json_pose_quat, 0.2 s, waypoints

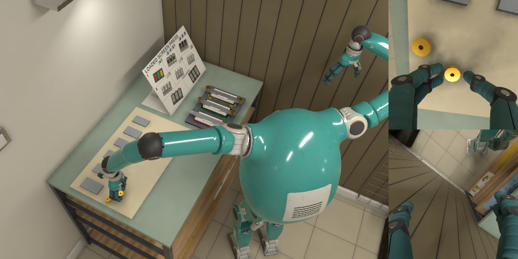R 267 -350 1153, 0 0 -100, 0 100 0, 126, tips 0 -75 146, 12 74 147, -12 74 147. L 108 709 825, -1 -1 -100, 84 -55 0, 32, tips 0 25 145, 12 -24 147, -12 -24 147. Base. Camera -711 571 2262, 60 -15 -79, -23 -97 0
{"right": {"position": [0.267, -0.350, 1.153], "rotation": [0.000, 0.000, 1.000, 0.000], "gripper": 0.126, "thumb": [0.000, -0.075, 0.146], "index": [0.012, 0.074, 0.147], "middle": [-0.012, 0.074, 0.147]}, "left": {"position": [0.108, 0.709, 0.825], "rotation": [0.005, 0.880, 0.475, -0.006], "gripper": 0.032, "thumb": [0.000, 0.025, 0.145], "index": [0.012, -0.024, 0.147], "middle": [-0.012, -0.024, 0.147]}, "base": [0.000, 0.000, 0.000]}

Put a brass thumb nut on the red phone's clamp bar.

{"left": {"position": [0.108, 0.709, 0.826], "gripper": 0.022, "thumb": [0.000, 0.020, 0.145], "index": [0.012, -0.018, 0.146], "middle": [-0.012, -0.019, 0.147]}}
